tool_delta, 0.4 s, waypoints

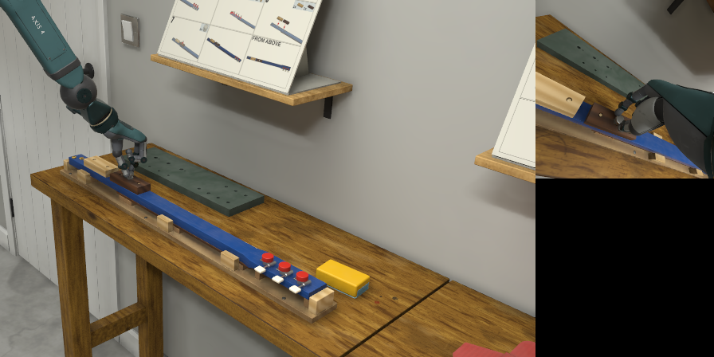R -297 587 1384, -2 100 2, 85 1 53, 0, tips 5 37 124, 25 56 125, 7 45 69. Base. Camera 1547, 2 39 92, 100 -5 0

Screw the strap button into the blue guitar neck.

R500500500500499499500t513508497i494493497m500500500 B501500500
